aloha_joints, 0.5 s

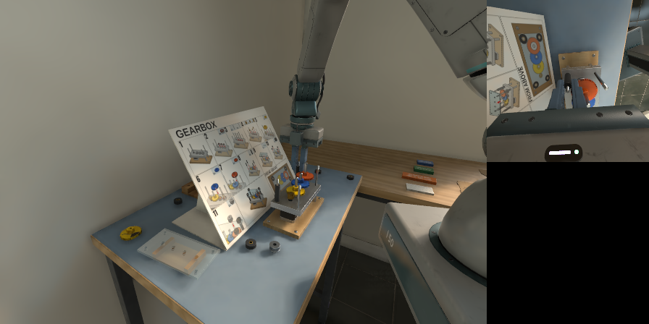R joints 22 33 -33 119 30 36 34, 344 -327 965, 0 0 -100, -94 34 0, 12. Torso joints 599. Base. Camera 345 320 1231, 24 -90 -37, -97 -25 -1
[0.383, 0.572, -0.580, 2.082, 0.528, 0.634, 0.594, 0.11, 0.599, 0.000, 0.000, 0.000]

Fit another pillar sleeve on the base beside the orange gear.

[0.384, 0.573, -0.577, 2.084, 0.531, 0.628, 0.591, 0.20, 0.599, 0.000, 0.000, 0.000]
